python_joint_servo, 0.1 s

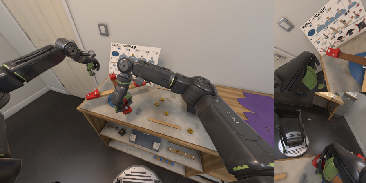R joints 86 1 -78 76 106 -94 -51, 390 79 119, 6 -29 -96, -65 72 -26, 4, tips 17 32 107, 18 59 108, 7 43 68, -10 41 61, -21 40 55. L joints 98 52 -89 80 81 -64 22, 617 309 180, 0 0 -100, -99 15 0, 15, tips 17 -25 107, 17 -68 108, 6 -43 74, -10 -40 66, -21 -39 59. Torso joints 382. Base. Head 3 44. Camera 106 7 515, 72 4 -69, 5 -100 0
right.servo_j([1.498, 0.017, -1.364, 1.332, 1.842, -1.635, -0.893])
right.gripper.move(0.004)
right.move_thumb(0.017, 0.032, 0.107)
right.move_index(0.018, 0.059, 0.108)
right.move_middle(0.007, 0.043, 0.068)
right.move_ring(-0.010, 0.041, 0.061)
right.move_little(-0.021, 0.040, 0.055)
left.servo_j([1.716, 0.907, -1.546, 1.394, 1.405, -1.116, 0.384])
left.gripper.move(0.015)
left.move_thumb(0.017, -0.025, 0.107)
left.move_index(0.017, -0.068, 0.108)
left.move_middle(0.006, -0.043, 0.074)
left.move_ring(-0.010, -0.040, 0.066)
left.move_little(-0.021, -0.039, 0.059)
torso.move(0.382)
base.move(0.000, 0.000, 0.000)
head.move(0.053, 0.760)

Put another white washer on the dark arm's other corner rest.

right.servo_j([1.490, 0.017, -1.370, 1.332, 1.834, -1.630, -0.895])
right.gripper.move(0.001)
right.move_thumb(0.017, 0.034, 0.106)
right.move_index(0.018, 0.056, 0.107)
right.move_ring(-0.010, 0.042, 0.060)
left.move_ring(-0.010, -0.040, 0.065)
left.move_little(-0.022, -0.039, 0.059)
